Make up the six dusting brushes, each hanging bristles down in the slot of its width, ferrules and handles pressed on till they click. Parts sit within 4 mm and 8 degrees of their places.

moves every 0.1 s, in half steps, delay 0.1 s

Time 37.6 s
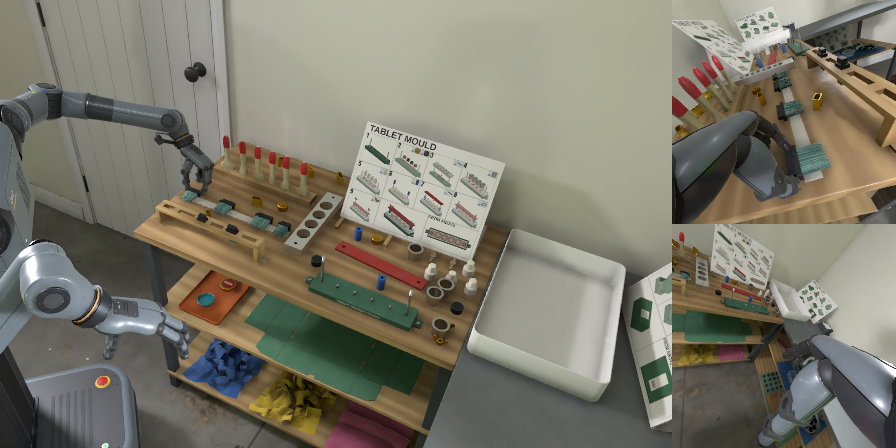C541 R434703408500600500594500534096t517487622i529606623m506607625r482607621e349714376 L409782620490595470403498526023t516482624i526430626m506456575r487460567e307714622

L499496499t501493499i499507498m500500497
L500478500501500499500t501491499i499508498m500500497r500500497
L504454501504500496500m500500497r500500497
L517432499516498488500m500500497r500500497
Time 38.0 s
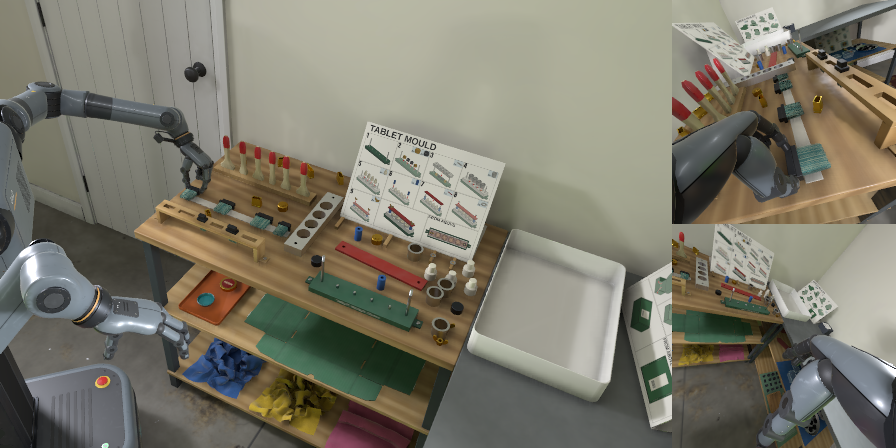C541 R434703408500600500594500534096t517487622i529606623m506607625r482607621e349714376 L409780620491595470403498526021t516481623i525432625m506456571r487460564e306713622

L530420497532498480500
L538428488541498473500t502491499m500500497r500500497
L543440477545498468500
L544450461547498467500t502489499i499510498m500500497r500499497
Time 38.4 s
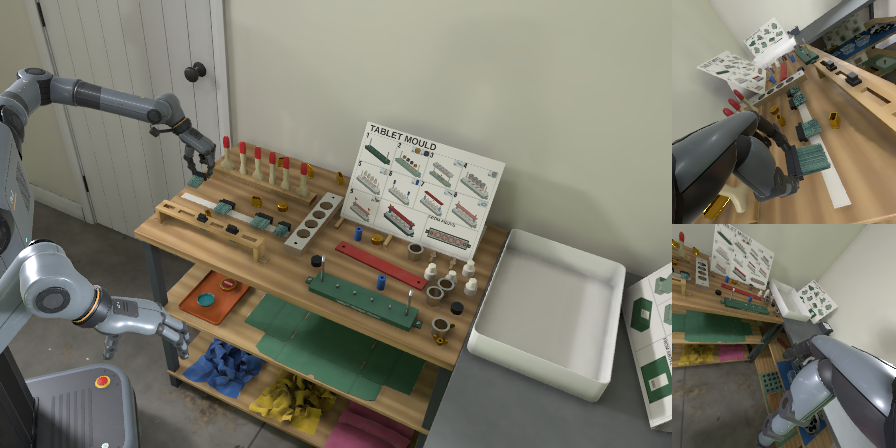C541 R434703407500600500594500534096t517487622i529606623m506607625r482607621e349714376 L416764619507600494404508525020t516481623i525432625m506456567r487460560e302704624

L542452449545498468500t502486498i499513497m500500497
L536454428542498468500t502485497i499515496r500499499e497578486
L534448415544496467500t503482496i499518495m500499498r500499499e509614476
L533448405547492467500t503481496i498518494r500499499
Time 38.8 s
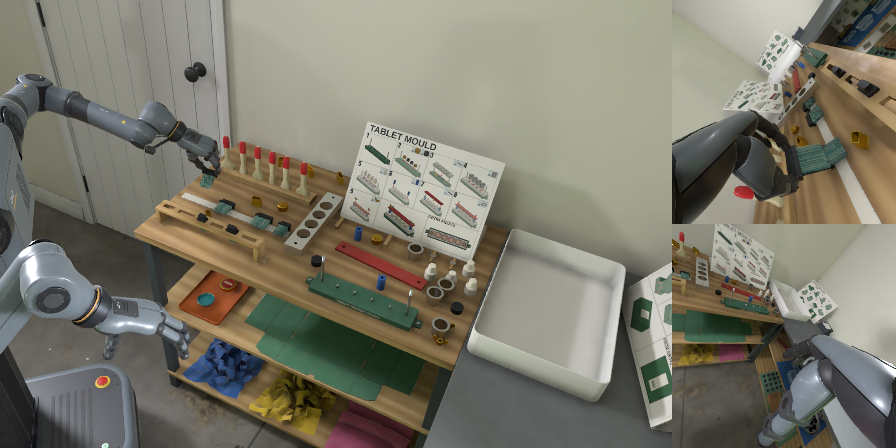C541 R434703408500600500594500534096t517487622i529606623m506607625r482607621e349714376 L424754609527594522406521528020t515480624i525432625m506456564r487459557e300708623

L534448398547490467500r500499499
L529456391547488467500t504482496
L523464389548488471500
L515488389552490482500
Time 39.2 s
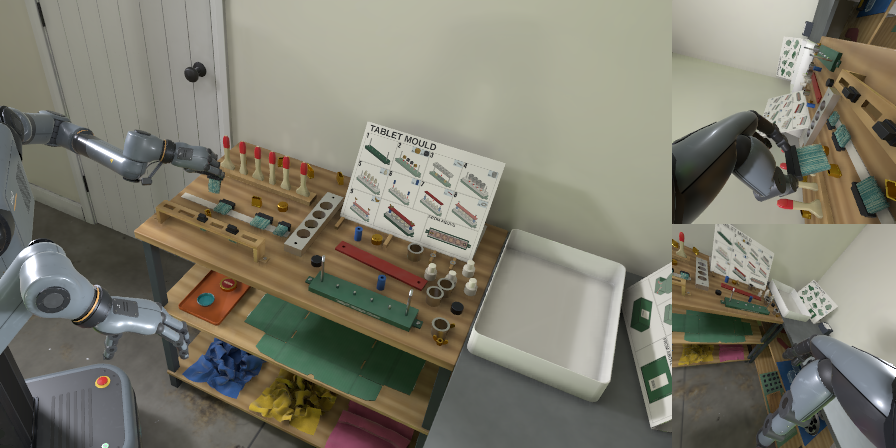C541 R434703408500600500594500534096t517487622i529606623m506607625r482607621e349714376 L430743590545572553411534531019t515480624i525432625m506455563r486458556e310732615

L510514395555490496500
L509532410552492502500e583532451
L510542427547496502500
L508548456531498501500
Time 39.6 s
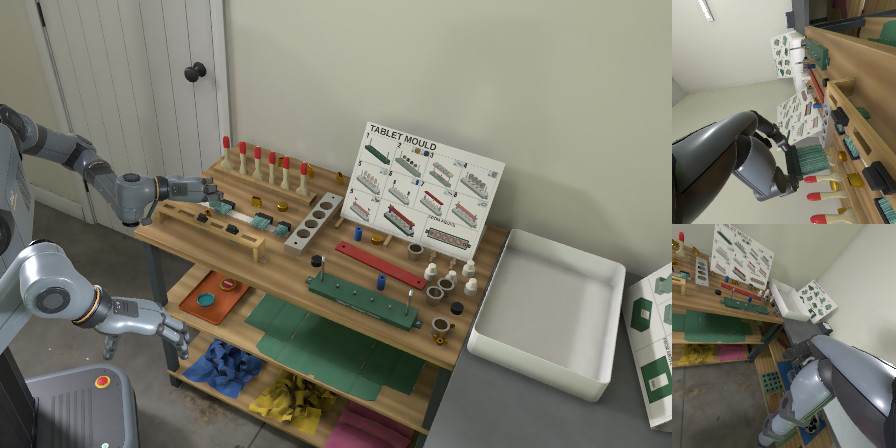C541 R434703407500600500594500534096t517487622i529606623m506607625r482607621e349714376 L433744567545539580411526537020t516480624i525432625m506455563r486458556e328744603

L502550483514500502500
L500534497
hold
L500502500
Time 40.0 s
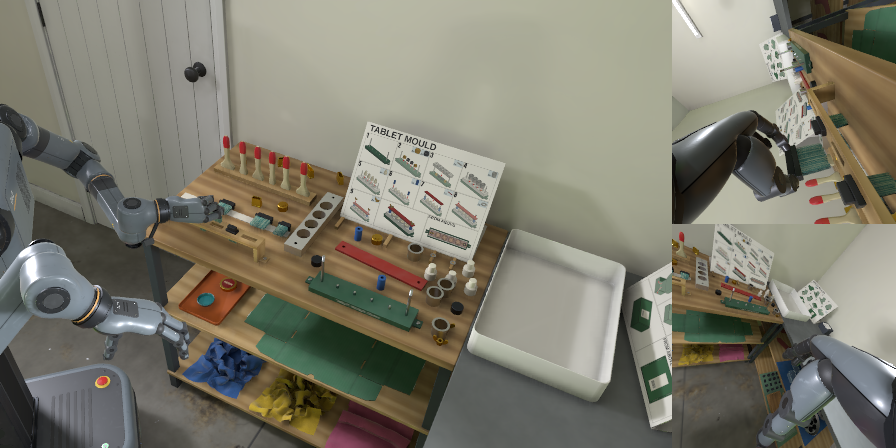C541 R434703408500600500594500534096t517487622i529606623m506607625r482607621e349714376 L433752563544531584410521539020t516480624i525432625m506455563r486458556e332746598

hold
hold
L500506500499502501500
L500514503496504504500
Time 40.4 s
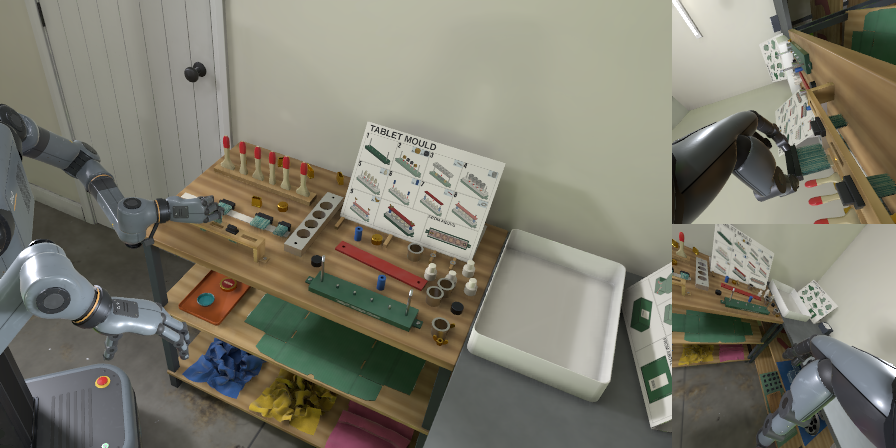C541 R434703407500600500594500534096t517487622i529606623m506607625r482607621e349714376 L433752563544532584410521539020t516480624i525432625m506455563r486458556e332746598

L500518503
L501514501
L500516500
L500518500
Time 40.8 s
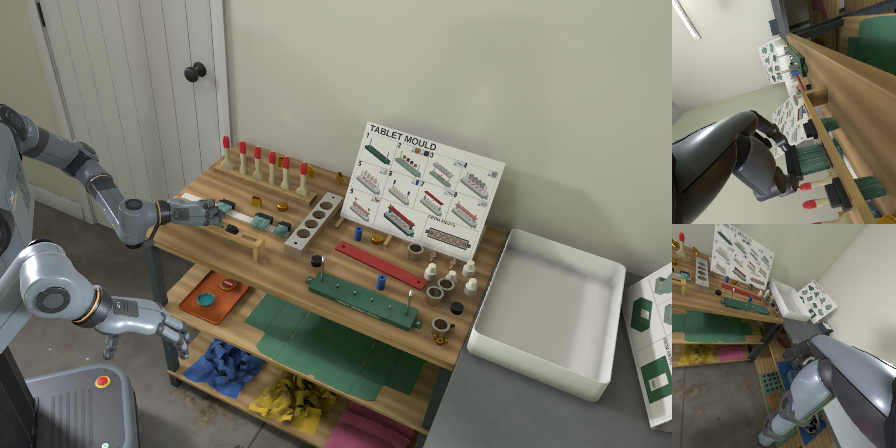C541 R434703408500600500594500534096t517487622i529606623m506607625r482607621e349714376 L434756563545534583411520540020t516480624i525432625m506455563r486458556e330747599

L500514500
hold
hold
hold
L500514500
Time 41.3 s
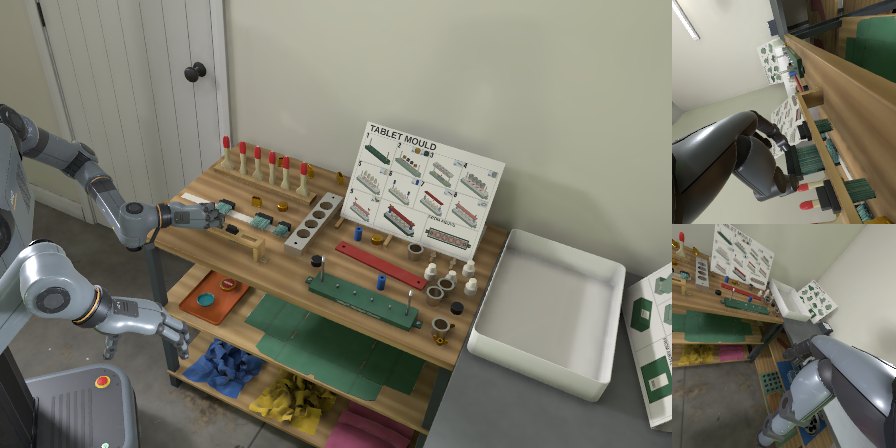C541 R434703408500600500594500534096t517487622i529606623m506607625r482607621e349714376 L434758563545534583411520540020t516480624i525432625m506455563r486458556e330747598

L500530500e499500501
L499534501
L499528501
L499520499
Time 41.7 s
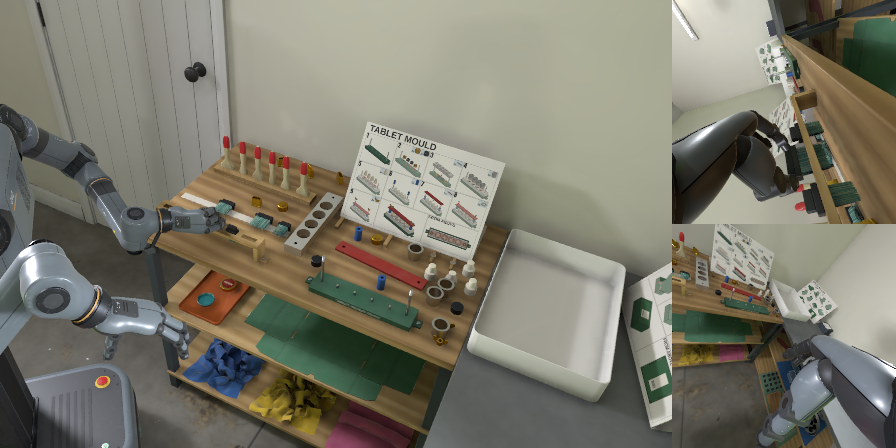C541 R434703407500600500594500534096t517487622i529606623m506607625r482607621e349714376 L434762563545534583411520540020t516480624i525432625m506455563r486458556e330747598

L499512499t505481496
L500506500
hold
hold
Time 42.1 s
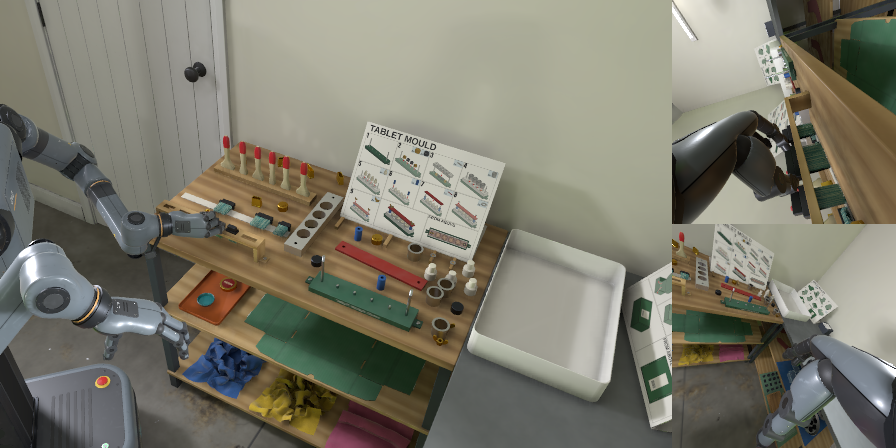C541 R434703407500600500594500534096t517487622i529606623m506607625r482607621e349714376 L433766563545534583411520540020t516480624i525432625m506455563r486458556e329748598

Lt502490499i499509498
Lt500501500i500501500
Li500499500
Lt500501500i500498500
Lt501502500i500498500
Lt501503500i500498500
Lt502508500i501490500m500501504r500501504
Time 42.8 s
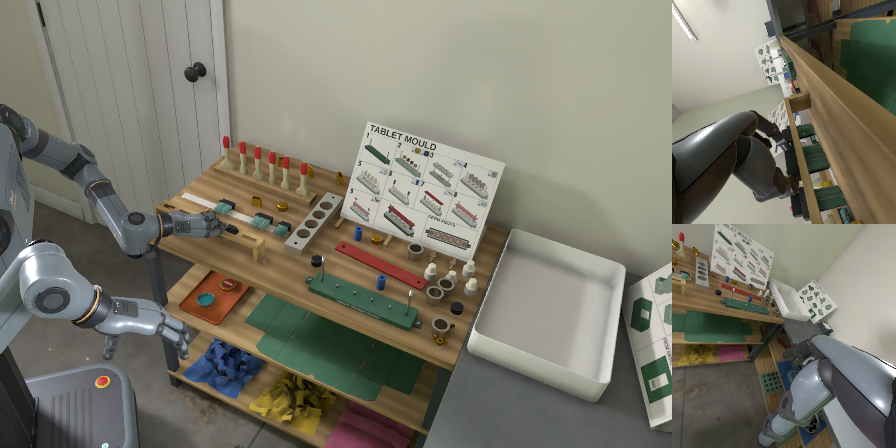C541 R434703407500600500594500534096t517487622i529606623m506607625r482607621e349714376 L433766563545534583411520540023t515482624i526429625m506455563r486458556e329748598

Lt502514499i501483499m500502507r500502506
Lt503516500i501488500m500502507r500502508
Lt503517499i501489500m500500506
Lt503518499i501488500m500499505r500500504
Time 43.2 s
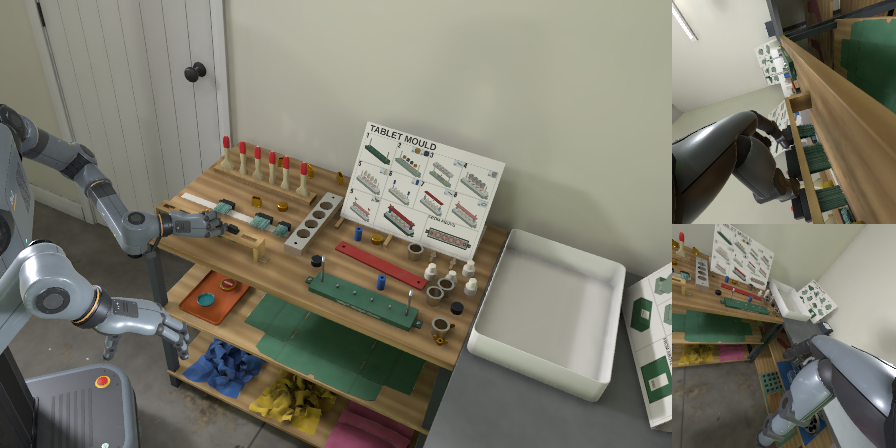C541 R434703407500600500594500534096t517487622i529606623m506607625r482607621e349714376 L434765563545533583411520540028t516484623i526423624m506457570r487460562e329748598

Lt503519499i501487500
Lt503520499i501486500
Lt504521499i502484500m500500501r500500501
Lt504522499i502483500
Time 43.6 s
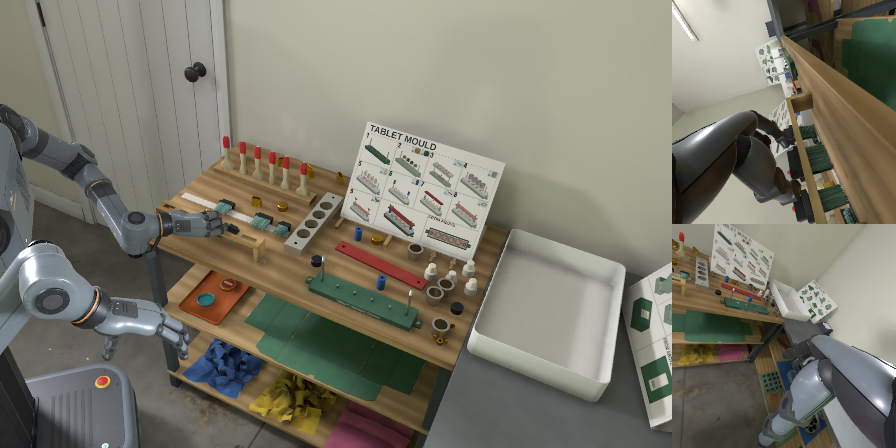C541 R434703407500600500594500534096t517487622i529606623m506607625r482607621e349714376 L434765563545533583411521540031t516487623i526423625m506456574r487460566e330748598

Lt504523498i502481499
Lt504524497i502481499
Lt504525497i502480499
Lt504526496i502479498
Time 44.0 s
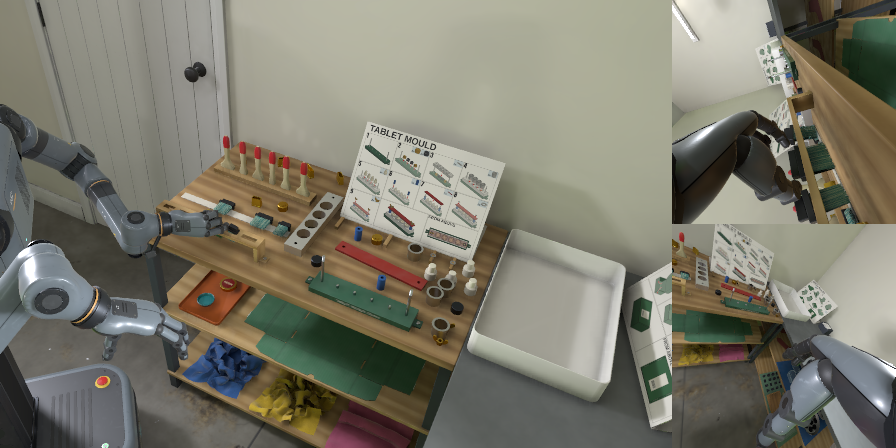C541 R434703407500600500594500534096t517487622i529606623m506607625r482607621e349714376 L434764563545533583411521541032t516487624i526421625m506456575r487460567e330748598

L499510504i502477498
L499496504i502476497
L499472507496500502500t505524496i502475497
L500458521485500505500t506521496i503475497
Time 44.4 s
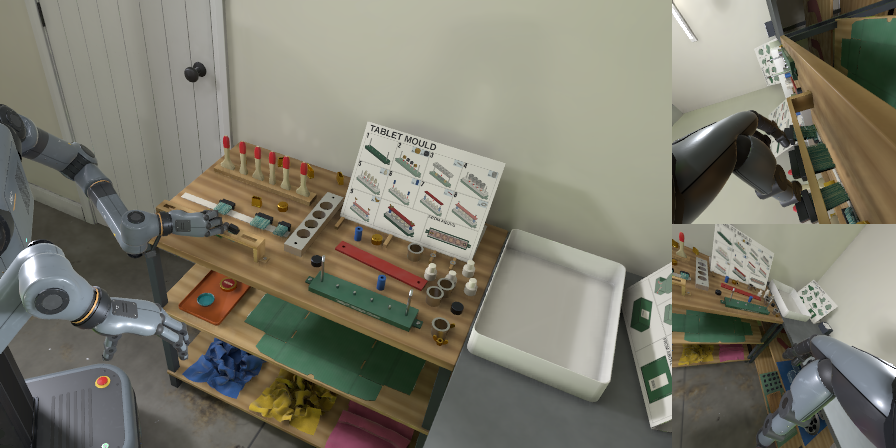C541 R434703407500600500594500534096t517487622i529606623m506607625r482607621e349715376 L434764563545533583411520540034t516489624i527420625m506456575r487460567e330748598

L501462544468500514500t501515496i501486498
L498480561453500522500i499511501
L500494562446500524500t495493502i498517503e469468540
L503504562447500525500t495488504
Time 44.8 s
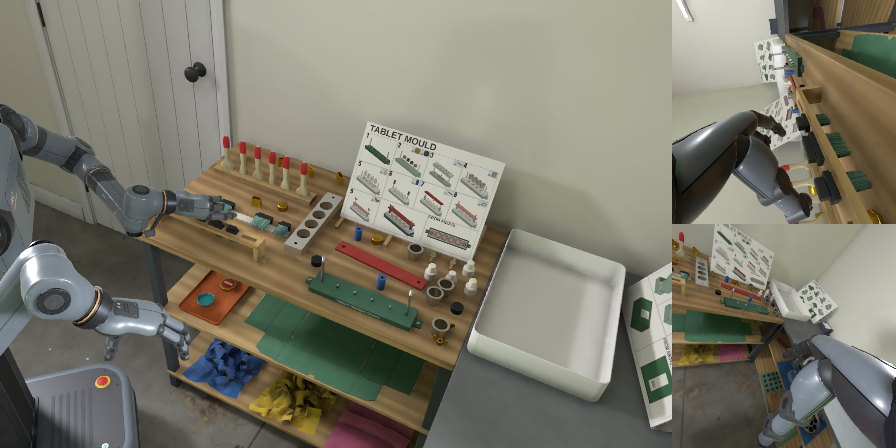C541 R434703407500600500594500534096t517487622i529606623m506607625r482607621e349714376 L434758570540554574409519536060t522506620i528401623m506456575r487460567e326744603

L504508564447502525500t496488503
L504510564444502525500t498493501i500503500
L503510565444500525500
L502512566444500525500
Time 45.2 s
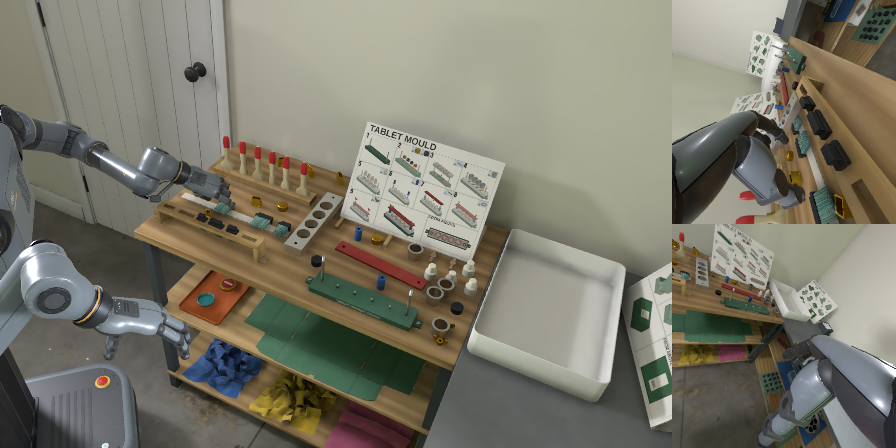C541 R434703407500600500594500534096t517487622i529606623m506607625r482607621e349714376 L434761583528585546406514531042t517494624i527414625m506456575r487460567e321737611

L504512566444500525500
L506512565445500528500
L504514566445500528500
L504520564446500524500
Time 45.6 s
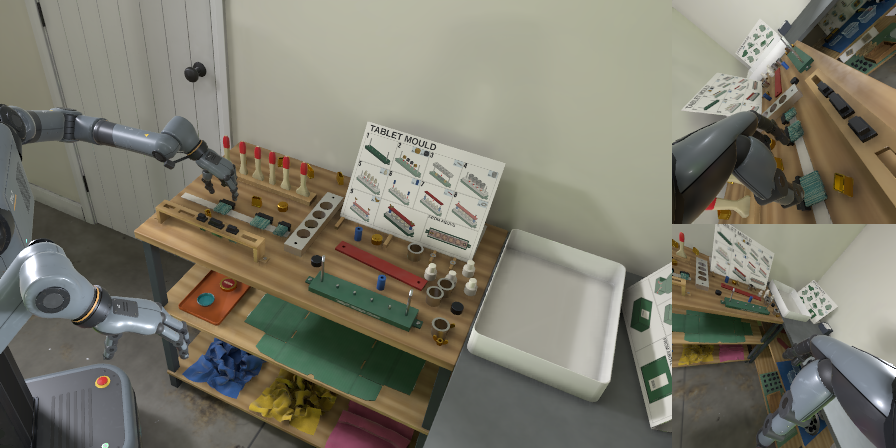C541 R434703408500600500594500534096t517487622i529606623m506607625r482607621e349714376 L435763594512598513404508528040t517493624i527416625m506456575r487460567e321728616

L503534559449500523500
L502544542460502517500
L502550521479502508500
L500542506494500503500
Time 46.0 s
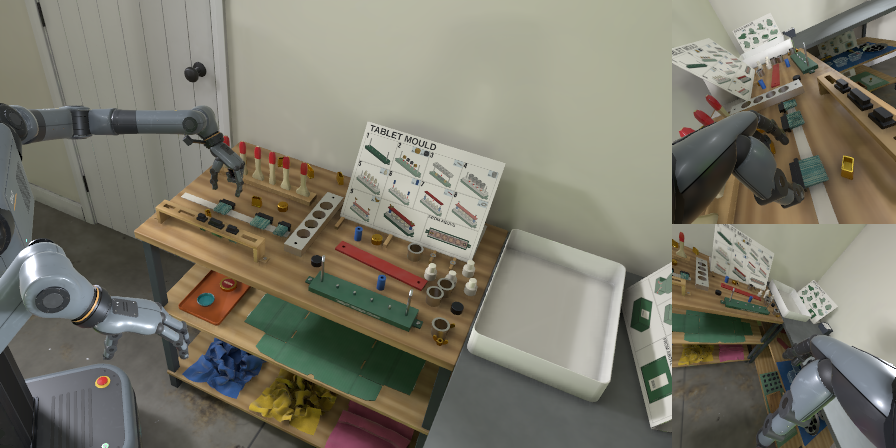C541 R434703408501600500594500534096t517487622i529606623m506607625r482607621e349714376 L436769606493597476404500527040t517493624i527416625m506456575r487460567e329726615

L499520499
hold
L499500499500500500500
hold
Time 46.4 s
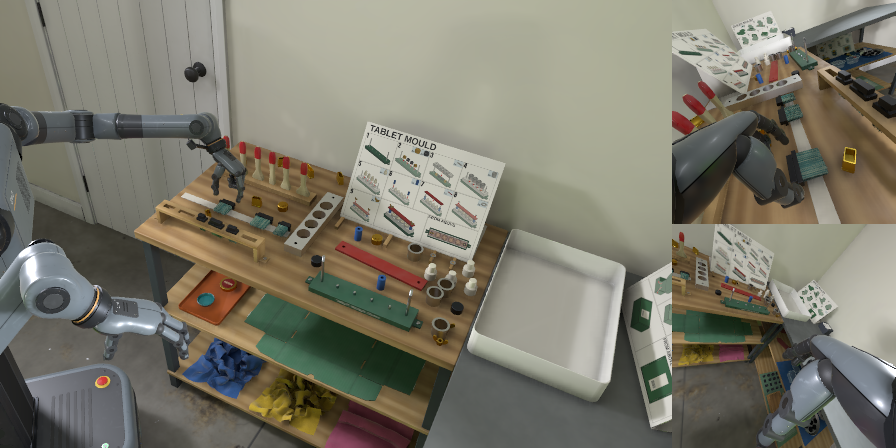C541 R434703407500600500594500534096t517487622i529606623m506607625r482607621e349714376 L436775607491595471404499528040t517493624i527416625m506456575r487460567e330728614

hold
L500516500t500497500i500504500
L500530500
L500532500i500504500
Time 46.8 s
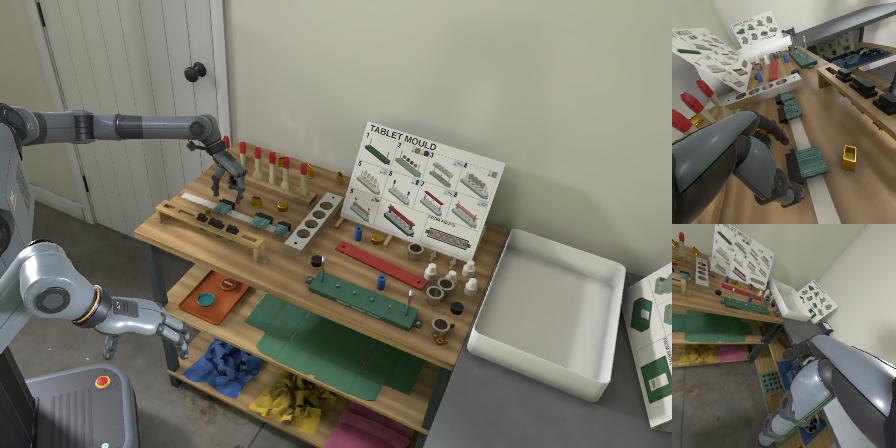C541 R434703407500600500594500534096t517487622i529606623m506607625r482607621e349714376 L436777607491595471404499528039t517492624i527416625m506456575r487460567e330728613

L500522500500498500500t500497500i500505500
L500510500t500497500i500505500
Lt500497500i500505500
Lt500497500i500506500
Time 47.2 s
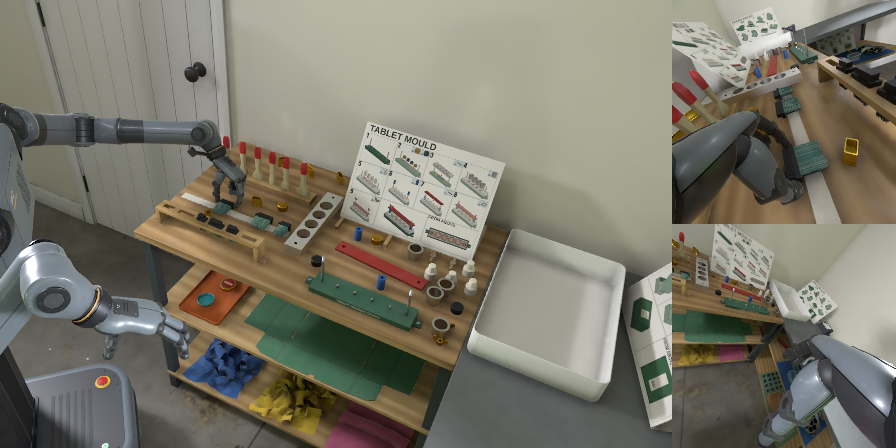C541 R434703408500600500594500534096t517487622i529606623m506607625r482607621e349714376 L436782607491595470404499527033t517489624i526422625m506456575r487460567e331730612

L500500500t500501500i500501500
Lt500494500i499507499m500500499r500500499
Lt501485498i499514496m500500497r500500497
Lt501480497i498519495
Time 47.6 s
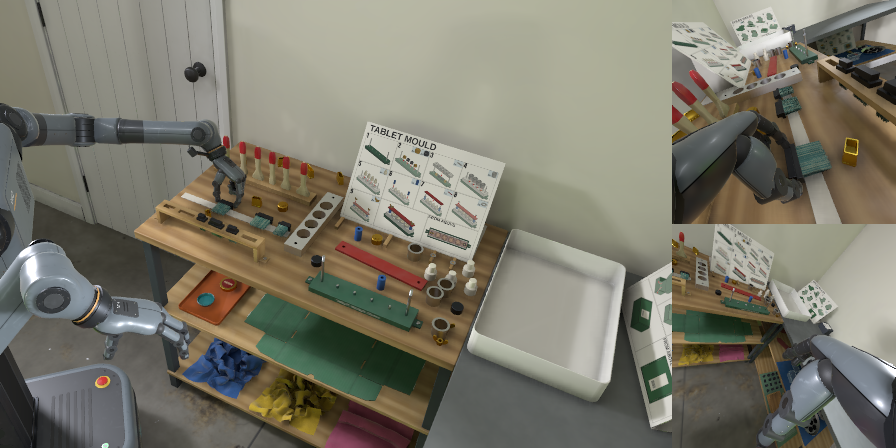C541 R434703408500600500594500534096t517487622i529606623m506607625r482607621e349714376 L436782607491595470404499527028t517487624i526428625m506456574r487460566e331730612

L500496500m500500497r500500497
L500478500t502482497i499517496m500500497r500500497
L501454496501500499500t503482497m500500497r500500497
L506428481513500495500t503485498i499515497m500500497r500500497
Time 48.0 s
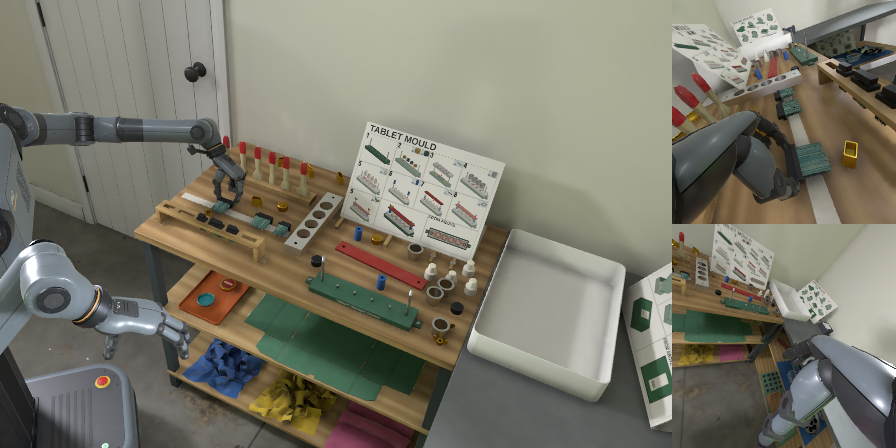C541 R434703408500600500594500534096t517487622i529606623m506607625r482607621e349714376 L436780607491595470404499527024t515484623i526430624m506456571r487460563e330730613

L513414465525500488500t503491499i499510498m500500497r500500497
L520426445537500483500t503492499i499509498m500500497
L524452430546500480500t503490499i499511497m500500497r500499498
L525466422550500478500t502487499i499513497m500500497r500499498
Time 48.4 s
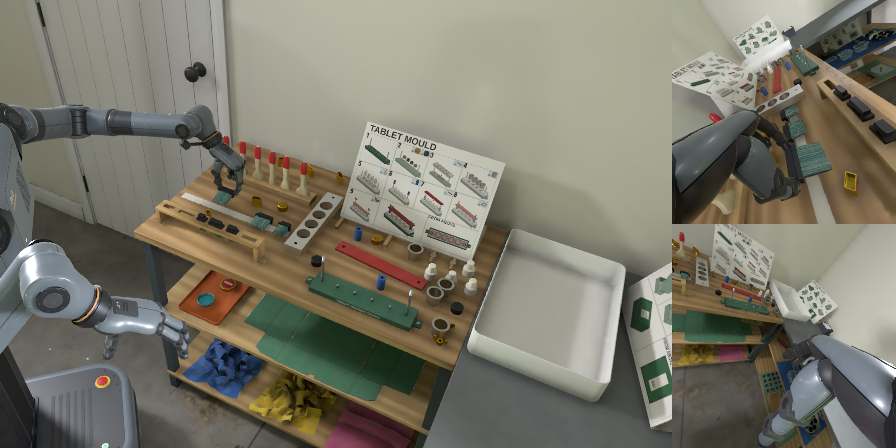C541 R434703408500600500594500534096t517487622i529606623m506607625r482607621e349714376 L439763599501600491404503527025t516484623i526430625m506456566r487460559e327725616

L525470422551500477500t502485498i499514496m500499498
L526470424551500477500t502483498i499515496m500499498r500499499
L526472424553500475500t503481497i499517495
L526472424553500475500r500499499
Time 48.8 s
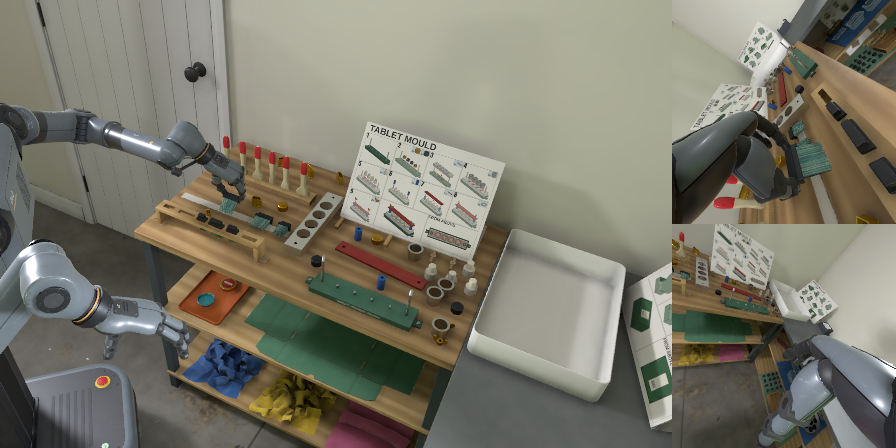C541 R434703408500600500594500534096t517487622i529606623m506607625r482607621e349714376 L444757586515596524404508528025t516484624i526430625m506455564r487458557e331728614

L527472427553498475500
L527472427553498475500
L527474427551500477500
L528476428551500477500
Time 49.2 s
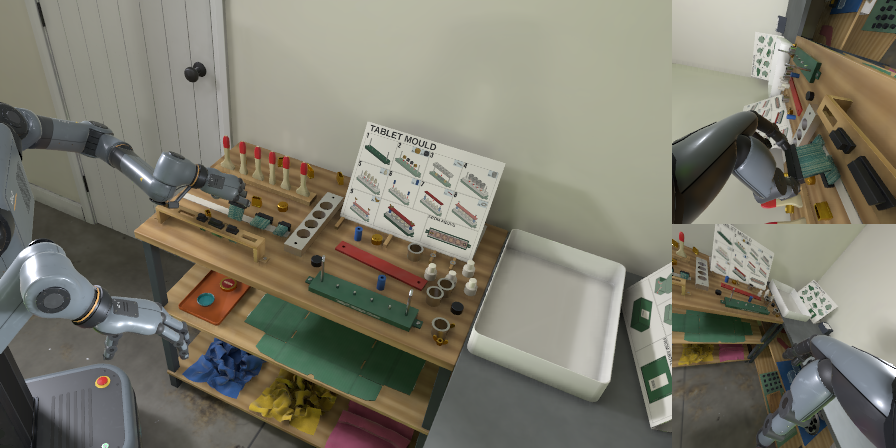C541 R434703408500600500594500534096t517487622i529606623m506607625r482607621e349714376 L450750569533572561407516532025t516484624i526430625m506455563r486458556e342733605

L529478429551500477500t504484497i499515496
L525494434549500477500t503486498i499513497
L523510442543500480500t503492499i499507498e548500454
L514530464528500487500t502490499i499509498e527502468
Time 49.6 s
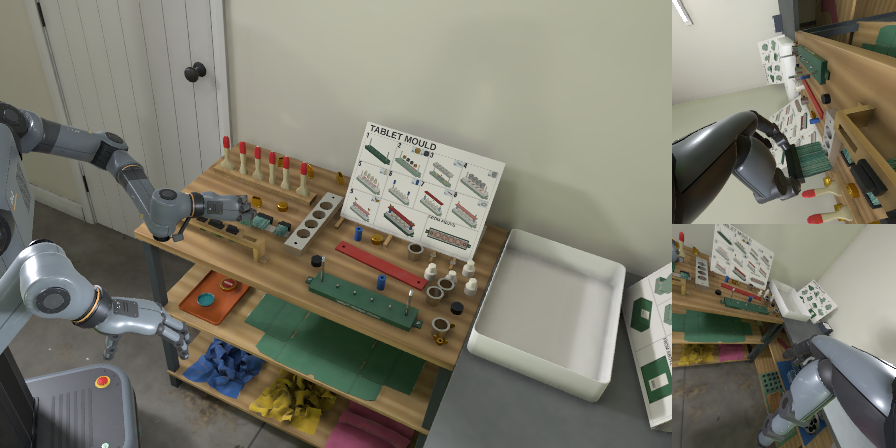C541 R434703407500600500594500534096t517487622i529606623m506607625r482607621e349714376 L456746556542544580409519537025t516484623i526430625m506455563r486458556e355734594

L507538487t502488498i499512497e506508484
L500530500t501490499i499510498e497508494
L497512503500500500500t501492499i499508498
hold
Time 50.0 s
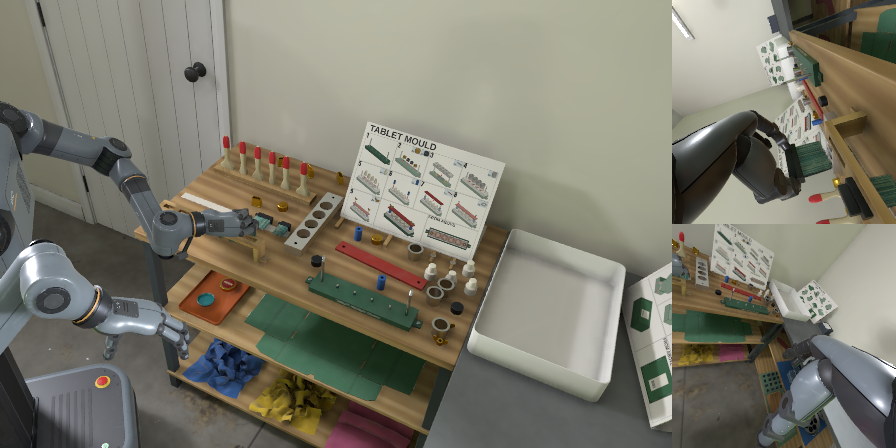C541 R434703408500600500594500534096t517487622i529606623m506607625r482607621e349715376 L458752552543531584410520539025t516484623i526429625m506455563r486457556e359735589

L500500500
hold
L501508501499504504500
L501514501498506509500
L501516501
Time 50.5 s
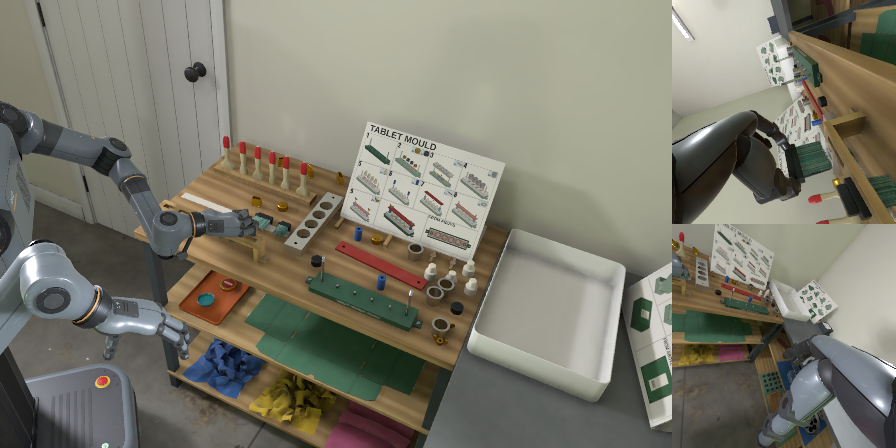C541 R434703407500600500594500534096t517487622i529606623m506607625r482607621e349714376 L458753552544532584410519540026t516485623i526429625m506455563r486457556e358736590

L500514500
L500516497
L500518500
hold
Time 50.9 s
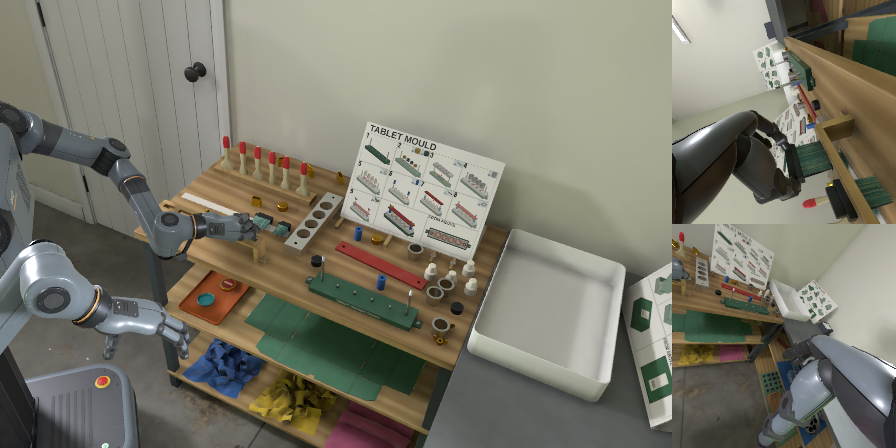C541 R434703407500600500594500534096t517487622i529606623m506607625r482607621e349714376 L458756552544534583410516541026t516485623i526429625m506455563r486457556e358736590

L500504500
hold
hold
L500514500
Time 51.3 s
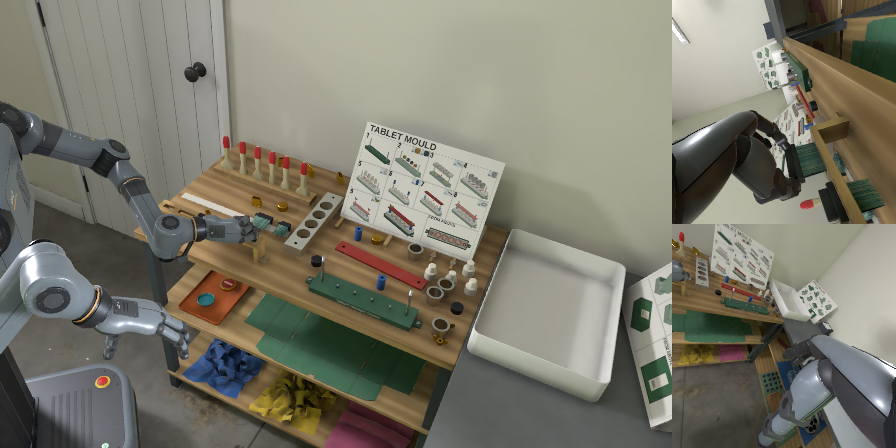C541 R434703407500600500594500534096t517487622i529606623m506607625r482607621e349714376 L458758552544534583410517541026t516485623i526429625m506455563r486458556e357737589

L499530501
L499534501
L500528500
L500520500
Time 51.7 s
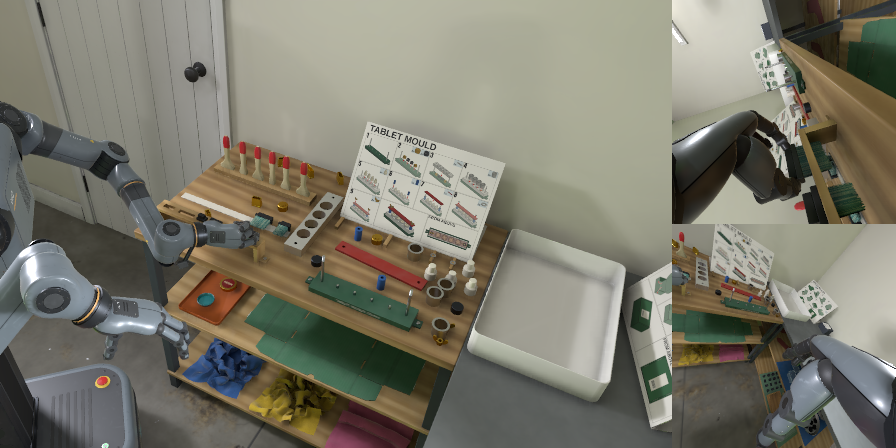C541 R434703408500600500594500534096t517487622i529606623m506607625r482607621e349714376 L458764552544534583410517541026t516485623i526429625m506455563r486457556e357738588

L500512500
hold
hold
Lt501494500i499506499
Lt501498500i500502500
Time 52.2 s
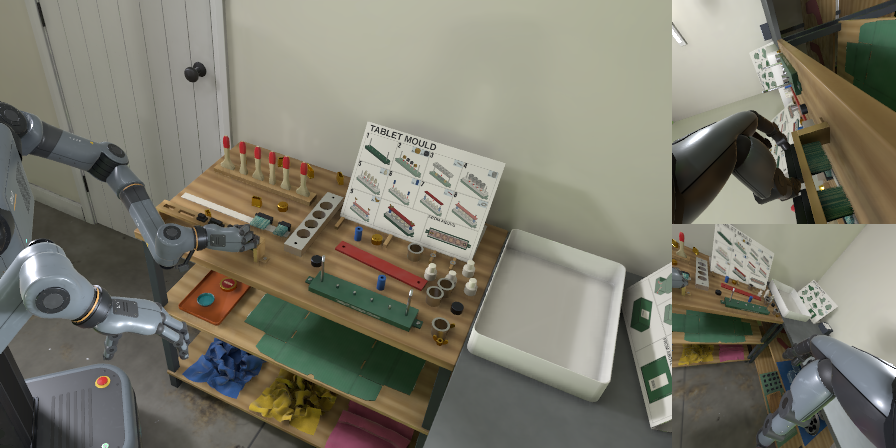C541 R434703407500600500594500534096t517487622i529606623m506607625r482607621e349714376 L458766552544534583410517541027t516485624i526429625m506455563r486457556e356739588

Lt500501500i500499500
Lt500501500i500499500
Lt500502500i500498500
Lt500503500i500498500
Lt501506500i501492500m500500502r500501502
Lt501511500i501485500m500501506r500501505
Lt501513500m500500506r500502506
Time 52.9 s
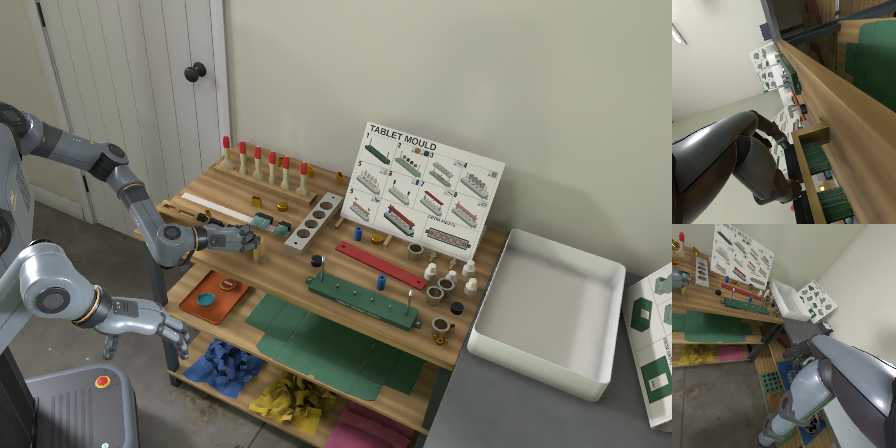C541 R434703407500600500594500534096t517487622i529606623m506607625r482607621e349714376 L458766552544534583410516541031t516488624i526425625m506455563r486458557e356739588

Lt502513499m500500506r500502506
Lt501513499i500498500m500500506r500501505
Lt502513499r500500504
L495502506t502514499
